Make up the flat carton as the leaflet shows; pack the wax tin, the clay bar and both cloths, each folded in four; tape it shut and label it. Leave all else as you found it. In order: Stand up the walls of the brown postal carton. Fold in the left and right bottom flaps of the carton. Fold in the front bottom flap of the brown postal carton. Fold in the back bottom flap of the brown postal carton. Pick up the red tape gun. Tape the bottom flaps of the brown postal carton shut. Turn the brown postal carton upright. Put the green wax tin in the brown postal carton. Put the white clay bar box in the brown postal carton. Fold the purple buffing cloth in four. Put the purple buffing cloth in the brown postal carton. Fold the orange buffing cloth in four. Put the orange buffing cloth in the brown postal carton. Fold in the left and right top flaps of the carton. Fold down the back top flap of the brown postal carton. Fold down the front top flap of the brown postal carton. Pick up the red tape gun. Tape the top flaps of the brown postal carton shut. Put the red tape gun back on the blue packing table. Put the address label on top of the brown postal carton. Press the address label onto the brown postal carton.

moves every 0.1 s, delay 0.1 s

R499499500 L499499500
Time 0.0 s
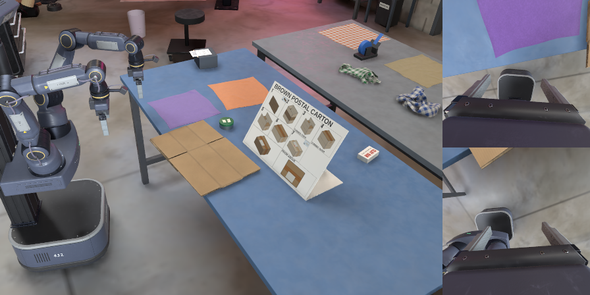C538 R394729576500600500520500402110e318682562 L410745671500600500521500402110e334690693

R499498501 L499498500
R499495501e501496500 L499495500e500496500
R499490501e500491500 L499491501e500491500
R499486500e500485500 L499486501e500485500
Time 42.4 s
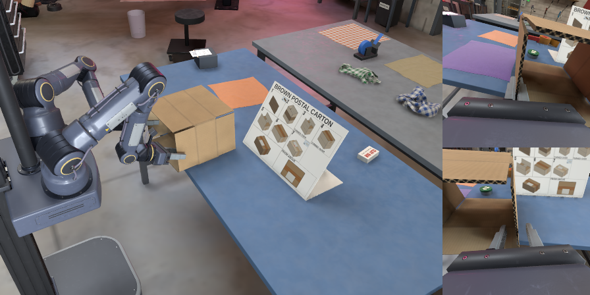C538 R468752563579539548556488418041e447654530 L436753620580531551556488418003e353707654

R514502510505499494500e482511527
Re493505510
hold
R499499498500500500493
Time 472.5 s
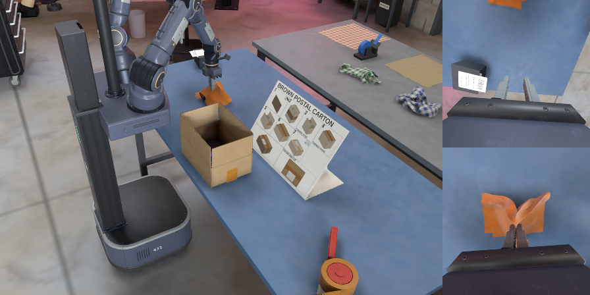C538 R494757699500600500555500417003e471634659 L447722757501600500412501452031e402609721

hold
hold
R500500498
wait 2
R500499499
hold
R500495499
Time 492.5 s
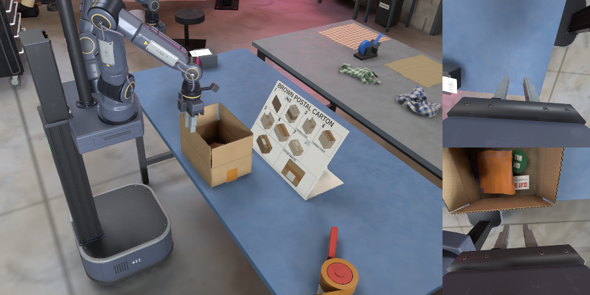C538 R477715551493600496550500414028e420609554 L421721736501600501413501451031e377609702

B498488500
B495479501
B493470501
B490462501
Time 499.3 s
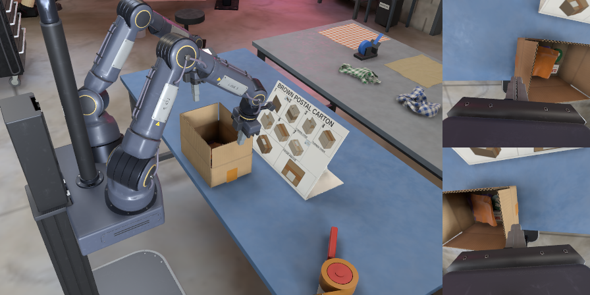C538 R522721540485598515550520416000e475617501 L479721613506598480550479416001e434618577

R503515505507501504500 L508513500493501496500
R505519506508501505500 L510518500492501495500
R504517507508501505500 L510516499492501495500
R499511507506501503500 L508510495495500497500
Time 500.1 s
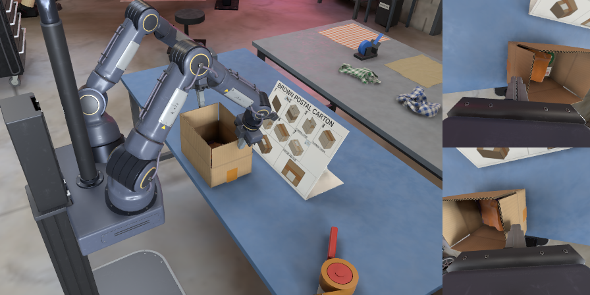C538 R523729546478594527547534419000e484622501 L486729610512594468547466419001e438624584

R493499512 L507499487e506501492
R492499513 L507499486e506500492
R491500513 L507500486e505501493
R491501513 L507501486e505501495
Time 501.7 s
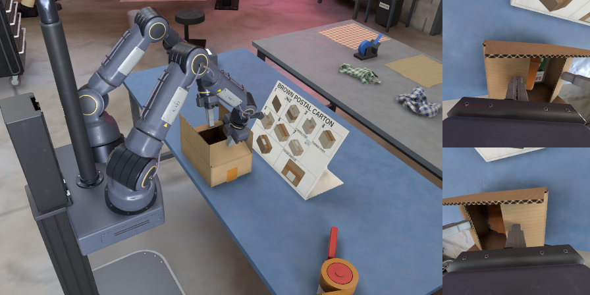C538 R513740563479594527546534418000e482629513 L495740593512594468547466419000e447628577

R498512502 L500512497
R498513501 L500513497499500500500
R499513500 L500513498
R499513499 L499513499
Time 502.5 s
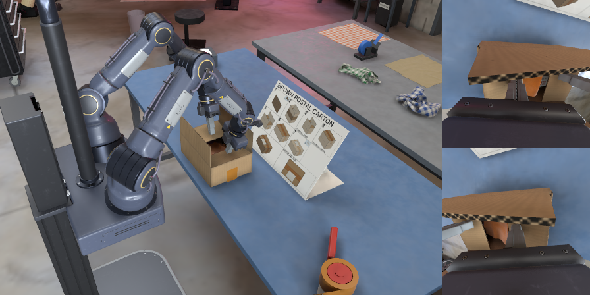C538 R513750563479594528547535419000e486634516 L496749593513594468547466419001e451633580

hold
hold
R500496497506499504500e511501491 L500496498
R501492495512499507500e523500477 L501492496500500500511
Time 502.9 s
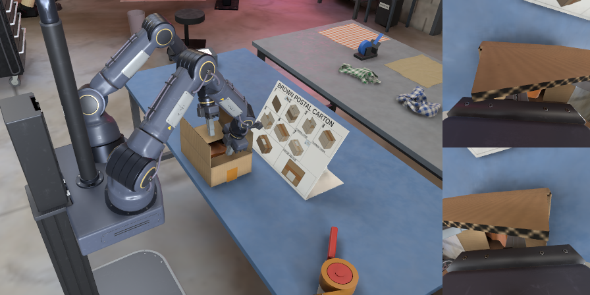C538 R513751563479594527547534418000e487635516 L496751593513594467547465419001e451634581

R503491492515500509500 L502491495
R505491490516501509500 L502494494501500500528
R504493491516500509500 L502496494503500501500
R504493493515500509500 L503495493505500503540
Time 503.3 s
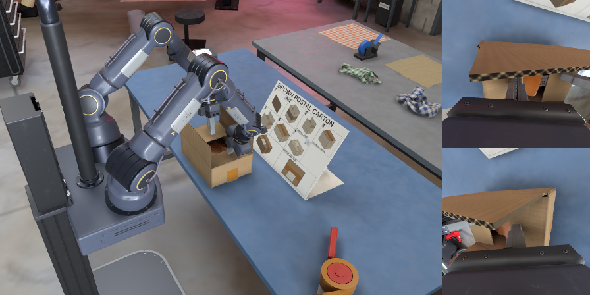C538 R514748561468584544542554427000e497635505 L497748591513594468547466419001e450632579

R502496494511500507500 L503495493507500504531e508499475
R502497495508500504500 L504495493508500504533
R501499497504500502500 L504496492508500504500
L505497492508500505520
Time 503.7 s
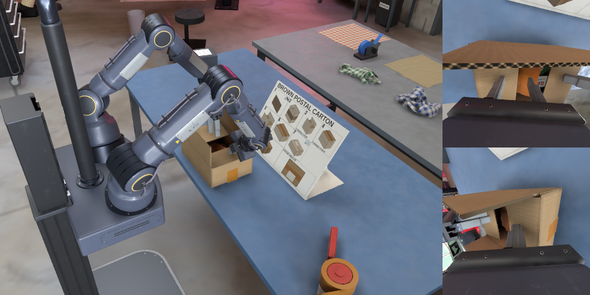C538 R515746560460571558536570438000e505639495 L499746588508597476548475416056e452631570

L506499490508500504500
L505501491508500504518
L505502490508500504500
L505503491507500504514
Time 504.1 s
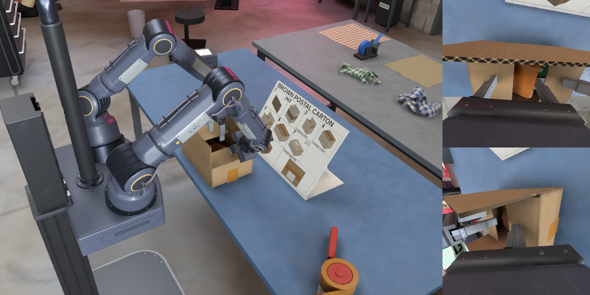C538 R515746559460570559535571439000e506640495 L501745584502599488550488414090e455632559

L506503489506500503500
L506502491505500502505
L506501490
L505500491
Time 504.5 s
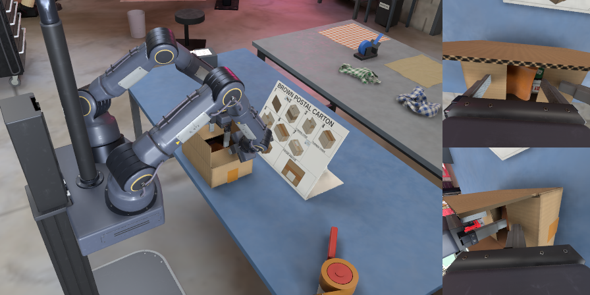C538 R515746559460570559535571439000e506640495 L503746581496600498550500414110e458635549

L503500494
L502500495
hold
hold
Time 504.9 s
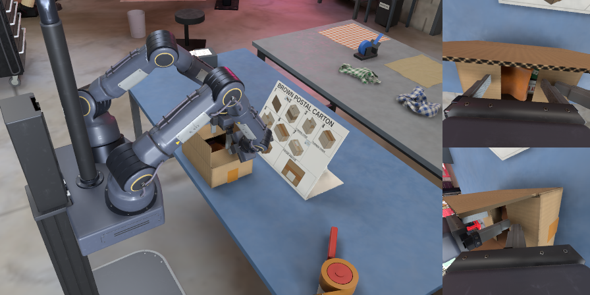C538 R515746559460570559535571439000e506640495 L505746579496600498550500414110e458635547

hold
R503494491
R507488482
R510484477
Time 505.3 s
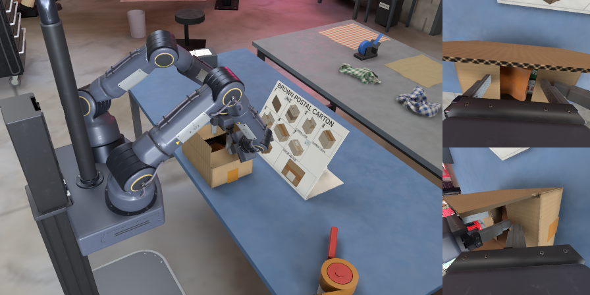C538 R515745558460570559535571439000e506639494 L505747578497600498550500413110e458635547

R509483478
R507484480501499499500
R505486482502498498507
R502487483504495495500
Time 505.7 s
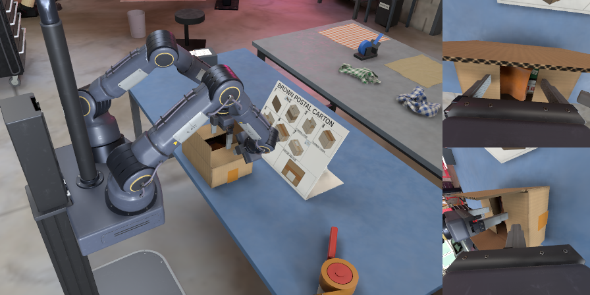C538 R519739549460570559536571439000e505634487 L505746578497600498550500413110e458635547

R500489485506493493509
R497490487508492491500
R495491489509491490507
R494491489509490489500
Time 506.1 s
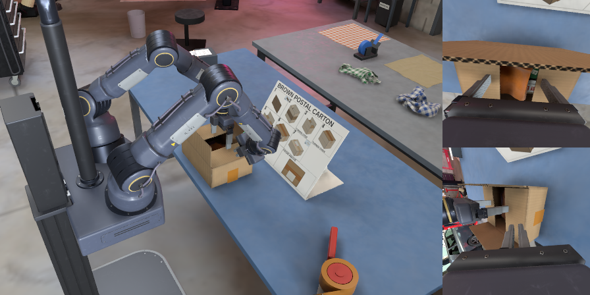C538 R520734543461569561547572449008e504631480 L505746578497600498550500413110e458635547

R494491489509489489504e497494487
R494491489509489490500
R495491489509490490503
R494491489509490490500
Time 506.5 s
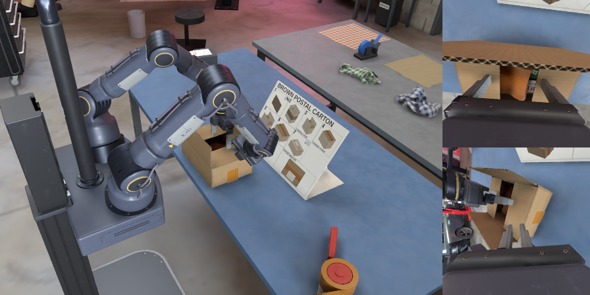C538 R518731539463567564564569466014e502628474 L505746578497600498550500413110e458635547

R494491489510490489504
R494491489510490490500
R494491489509490490503
R493492490509490490500
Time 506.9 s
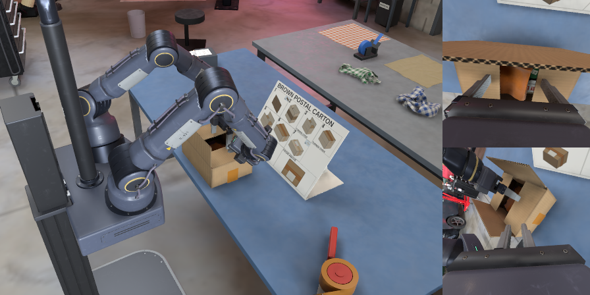C538 R516727534463563568578561485021e501626467 L505746578497600498550500413110e458635547

R492493492509491490504
R491494495509491490500
R489495498509490489503
R487498501509490490500
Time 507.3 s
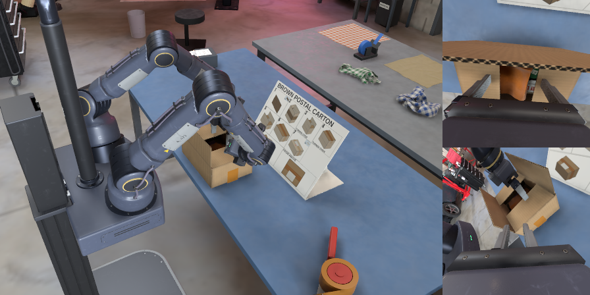C538 R513725530463560571587550504028e500625461 L505746578497600498550500413110e458635547

R487499502509490490503
R487499502508491490500
R486498502508490490504
R486498503509490490500
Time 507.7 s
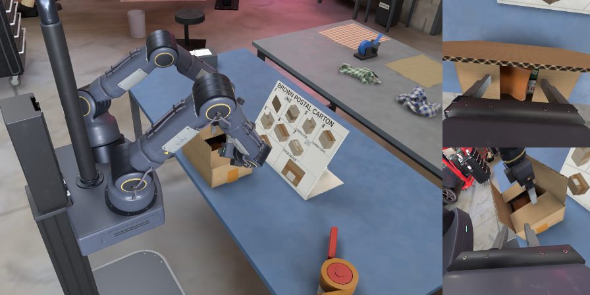C538 R509724531461556573591535522034e500626458 L505746578497600498550500413110e458635547

R486499502509491490503
R486498502509491490500
R486498502509490490503e502502499
R486498503509490490500
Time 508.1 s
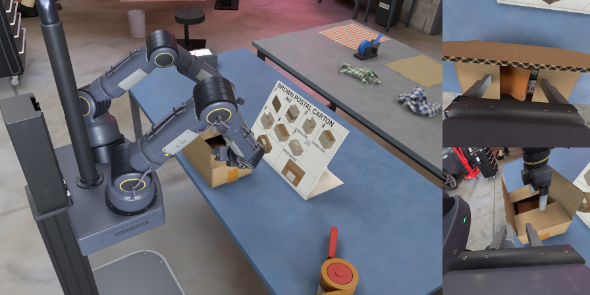C538 R503724532459553574591518538041e501626456 L505746578497600498550500413110e458635547

R486499503508491491500
R491499501505495494500
hold
hold
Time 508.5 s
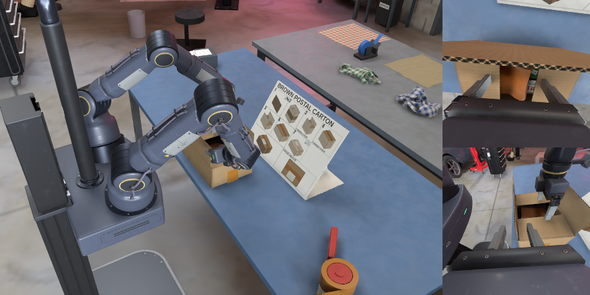C538 R499723533456550575587502550044e501627455 L505746578497600498550500413110e458635547

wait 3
R498500501
R498500502
hold
hold
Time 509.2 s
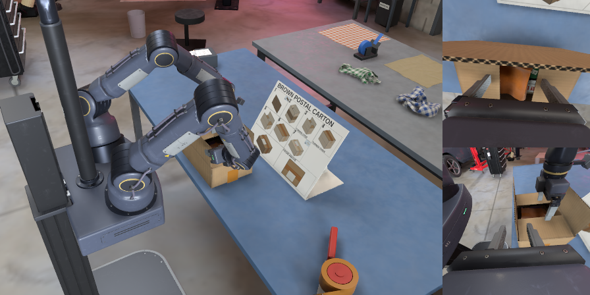C538 R498723533456550575587502550044e501627455 L505746578497600498550500413110e458635547

hold
R494504508500500500496
R489510516500500500490
R486513520
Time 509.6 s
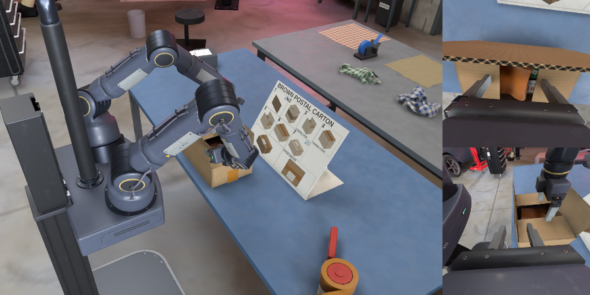C538 R497725535456550575587502550044e502628456 L505746578497600498550500413110e458635547

R487513519500500500486
R488512519
R488511519
R492507513
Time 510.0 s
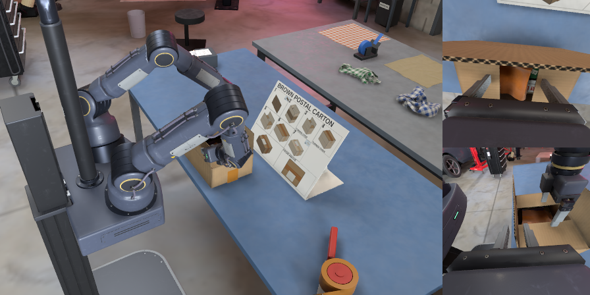C538 R492730543456549575587502550030e508633460 L505746578497600498550500413110e458635547

hold
hold
R499499499500500500469
hold
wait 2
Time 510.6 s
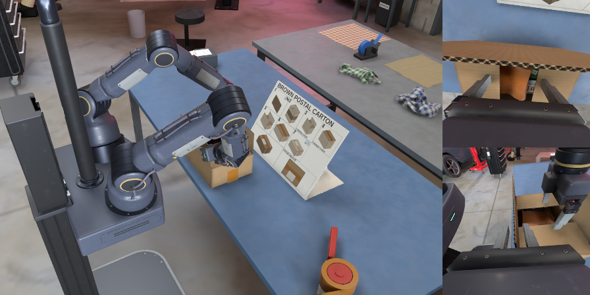C538 R491731545456549575587502550030e509635462 L505746578497600498550500413110e458635547

hold
hold
hold
hold
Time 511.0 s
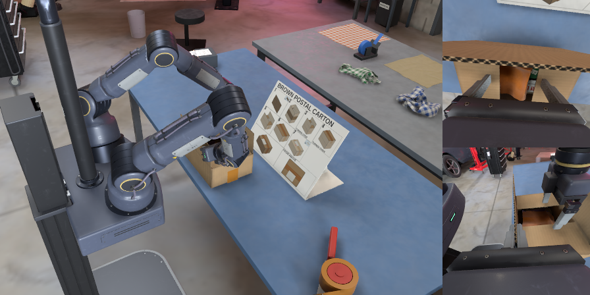C538 R491731545456549575587502550003e509635462 L505746578497600498550500413110e458635547

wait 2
R502500502496500505500
R505500504493500511500
R506501505492500514500
R505501505492500514500
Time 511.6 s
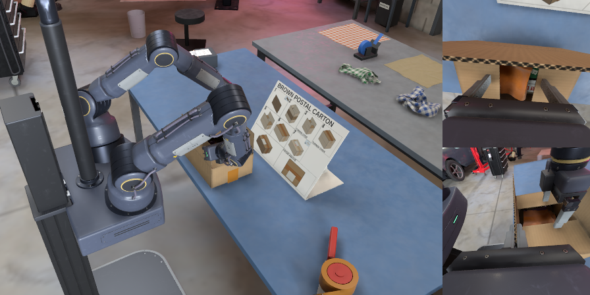C538 R492732546452549572586511550003e510635465 L505746578497600498550500413110e458635547

R505502505491500514500
R505502505491500514500
R505503505491500514500e505510520
R504503505491500515500e505511521
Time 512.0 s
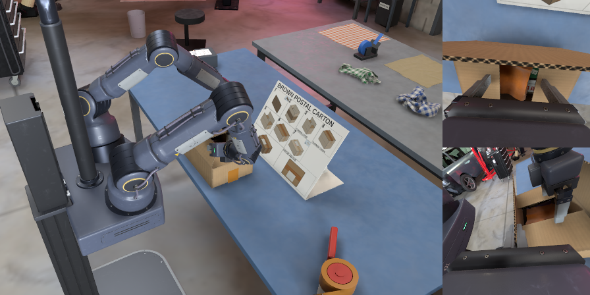C538 R495732547442547567582533547003e511638471 L505746578497600498550500414110e458635547

R504504505491500515500
R504504504491500515500
R503504504491500515500
R503505504491500515500
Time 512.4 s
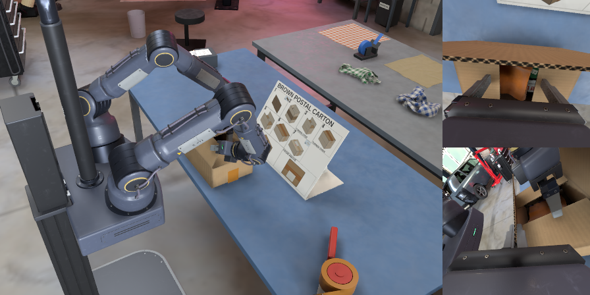C538 R498734549433542562573554542003e513643478 L505746578497600498550500413110e458635547

R503505504492500515500
R502506504492500515500
R502506503492500515500
R501506503491500515500
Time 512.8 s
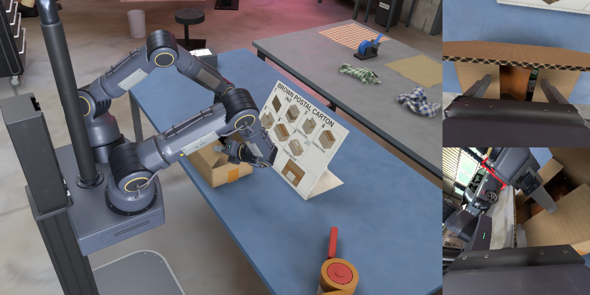C538 R500736550425534557560572535003e517650483 L505746578497600498550500413110e458635547

R501506503492500515500
R501506503492500514500
R499504502495500510500
hold
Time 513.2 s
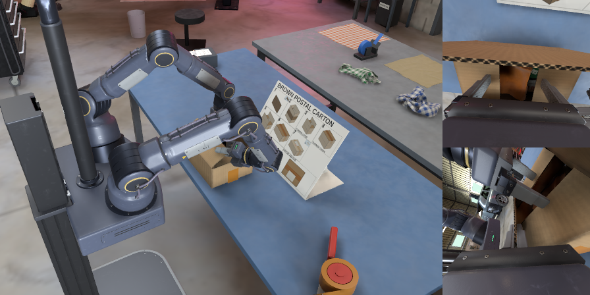C538 R502739551419525554544586525003e519659487 L505746578497600498550500413110e458635547

hold
hold
L500489500500500499495
L500477500501500498500
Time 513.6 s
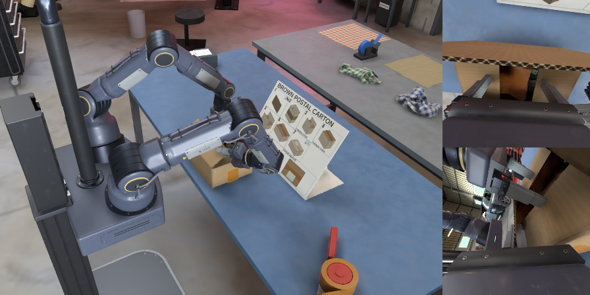C538 R502739551419524553542588524003e519660488 L505746578497600498550500413110e458635547

L500469501501500497500
L500470501501500497495e487486494
L503471500500500497500
L505473499499500496495
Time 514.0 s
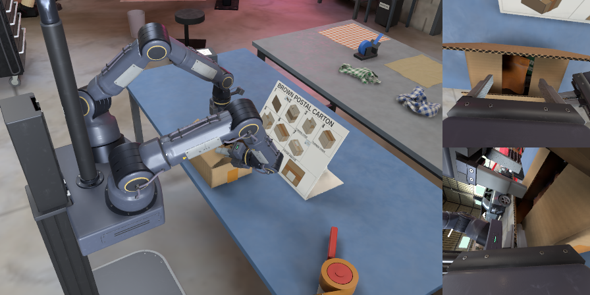C538 R502739551419524553541588524003e519660488 L506734578501600499550499413099e453629546

L506474500498500495500
L506475499497500495495
L507474499497500495500
L508476499497500494495
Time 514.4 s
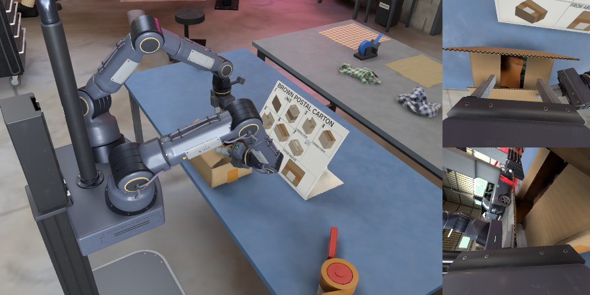C538 R502739551419524553541588524003e519660488 L509724578507600496550493414089e447624547

L517484502496499494500
L528494506495499494495
L534499509494500494500
L535500508494500494495
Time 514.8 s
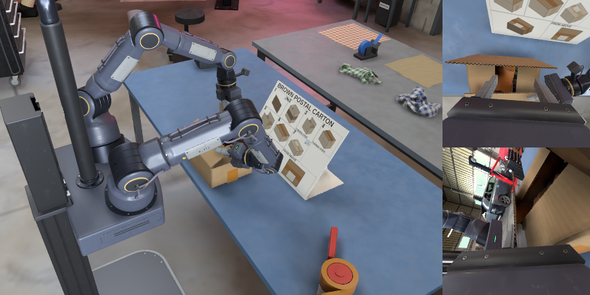C538 R502739551419524553541588524003e519660487 L518719579515598490549484415079e447623551

L534499508494499494500e518519516
L532500507495499494495
L519508504496500496500
L505518500497501499495
